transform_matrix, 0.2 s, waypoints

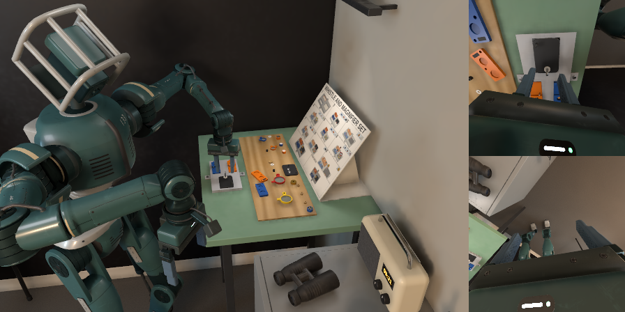R 495 -223 260, 0 0 -100, 0 -100 0, 110. L 270 380 55, 0 0 -100, -96 -28 0, 45. Base. Camera 871 -718 904, -38 75 -54, 90 43 -4
right matrix: 1.000 0.000 0.000 0.495 0.000 -1.000 0.000 -0.223 0.000 0.000 -1.000 0.260; gripper: 0.110
left matrix: 0.285 -0.959 0.000 0.270 -0.959 -0.285 0.000 0.380 0.000 -0.001 -1.000 0.055; gripper: 0.045
base: 0.000 0.000 0.000

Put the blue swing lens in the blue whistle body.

left matrix: 0.301 -0.953 0.000 0.272 -0.953 -0.301 0.000 0.400 0.000 -0.001 -1.000 0.067
